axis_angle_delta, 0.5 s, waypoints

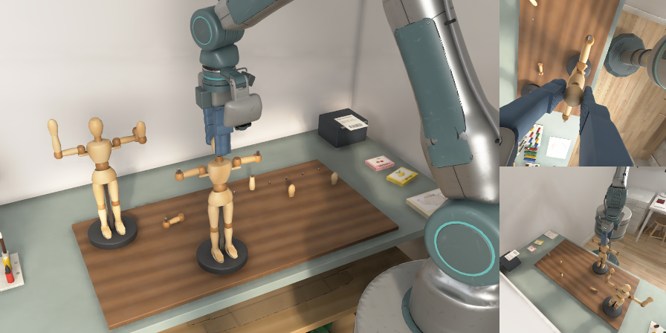R 464 294 311, -2 0 -100, -98 -21 2, 29. Camera -488 466 844, 83 -20 -51, -23 -97 0

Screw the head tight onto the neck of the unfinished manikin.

position: 0.5 1.3 0.0; rotation: 0.01 0.00 -1.00 64.5; gripper: 2.4
